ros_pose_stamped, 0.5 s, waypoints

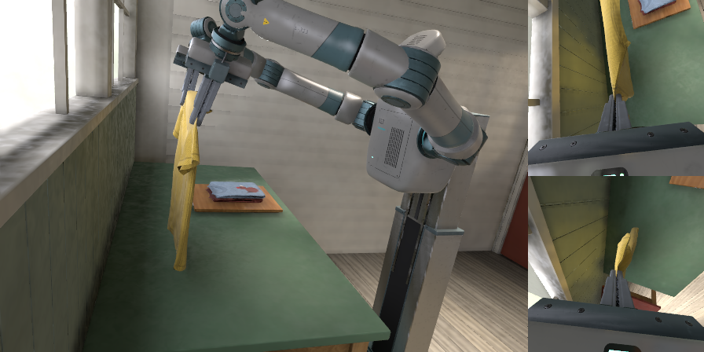R 800 -132 467, 22 43 -88, -97 0 -24, 3. L 801 213 468, 22 -41 -89, -97 0 -24, 3. Base. Camera 897 1047 590, -30 -91 -28, -95 27 12
right_pose: {position: {x: 0.8005, y: -0.1315, z: 0.4673}, orientation: {x: -0.704, y: 0.665, z: 0.071, w: 0.238}}
right_gripper: {position: 0.0026}
left_pose: {position: {x: 0.8012, y: 0.2129, z: 0.4685}, orientation: {x: 0.667, y: -0.706, z: 0.231, w: 0.061}}
left_gripper: {position: 0.0028}
base: {forward: 0.0000, left: 0.0000, turn_left: 0.000}

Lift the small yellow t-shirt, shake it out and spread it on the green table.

right_pose: {position: {x: 0.8386, y: -0.1317, z: 0.4211}, orientation: {x: -0.707, y: 0.664, z: 0.025, w: 0.241}}
right_gripper: {position: 0.0000}
left_pose: {position: {x: 0.8400, y: 0.2135, z: 0.4225}, orientation: {x: 0.662, y: -0.709, z: 0.242, w: 0.026}}
left_gripper: {position: 0.0007}
base: {forward: 0.0001, left: 0.0000, turn_left: 0.000}
